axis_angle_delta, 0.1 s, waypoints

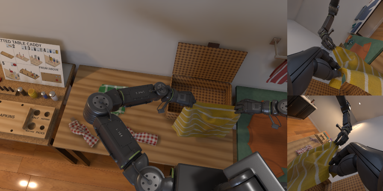R 472 -157 390, 19 42 -89, -9 91 41, 0, tips 13 32 105, 19 42 105, 4 41 105, -11 38 102, -23 39 92. L 471 63 390, 19 -42 -89, 8 91 -41, 0, tips 11 -31 105, 18 -43 106, 1 -42 106, -11 -38 103, -24 -40 92. Base. Camera -29 219 1420, 45 6 -89, 15 -99 1

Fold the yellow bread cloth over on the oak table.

right position: 0.0 0.0 0.4; rotation: -0.51 0.72 -0.46 0.1; thumb: 0.4 2.8 -1.4; index: -0.3 -1.4 -0.6; middle: 0.1 -0.7 -0.3; ring: 0.0 0.0 0.0; little: 0.0 0.0 0.0
left position: 0.0 0.0 0.5; rotation: 0.91 0.41 0.02 0.3; thumb: 0.5 -3.1 -1.5; index: -0.2 1.7 -0.8; middle: 0.3 0.9 -0.5; ring: 0.0 -0.1 0.0; little: 0.0 -0.1 0.0
base: 0.0 -0.1 0.0
